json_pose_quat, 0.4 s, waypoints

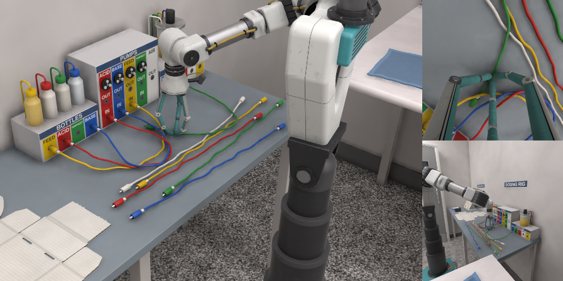R 507 -256 793, 0 0 -100, -24 97 0, 7, tips 0 -9 201, 9 5 201, -9 5 201. Base. Camera -275 1092 1795, 37 -75 -55, -89 -46 3
{"arm": {"position": [0.507, -0.256, 0.793], "rotation": [0.001, -0.120, 0.993, 0.001], "gripper": 0.007, "thumb": [0.000, -0.009, 0.201], "index": [0.009, 0.005, 0.201], "middle": [-0.009, 0.005, 0.201]}, "base": [0.000, 0.000, 0.000]}

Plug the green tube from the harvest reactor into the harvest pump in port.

{"arm": {"position": [0.506, -0.256, 0.788], "rotation": [-0.002, -0.120, 0.993, 0.002], "gripper": 0.004, "thumb": [0.000, 0.007, 0.195], "index": [-0.008, -0.005, 0.193], "middle": [0.007, -0.004, 0.194]}}
